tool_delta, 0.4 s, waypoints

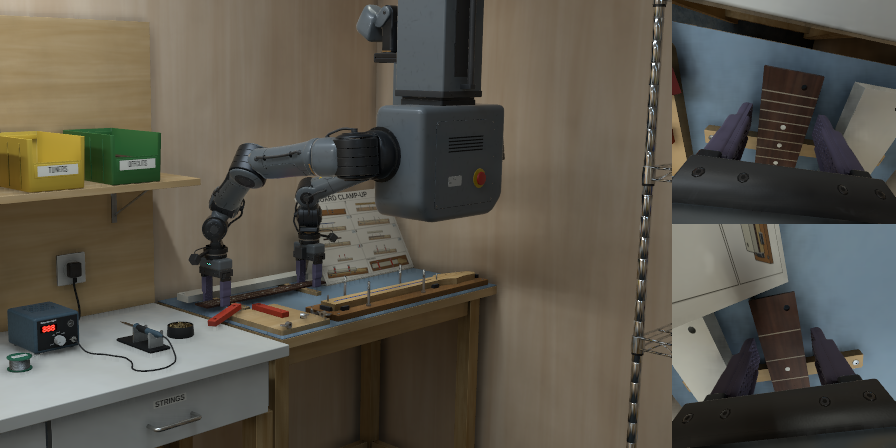R -77 664 2962, 0 100 0, 70 0 -71, 60. L -333 663 2708, 1 100 0, -70 0 71, 70. Base. Camera 1588, 0 16 99, 100 -1 0

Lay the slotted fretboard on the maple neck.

R500499499500500500460 L500500500500500500460 B500500500
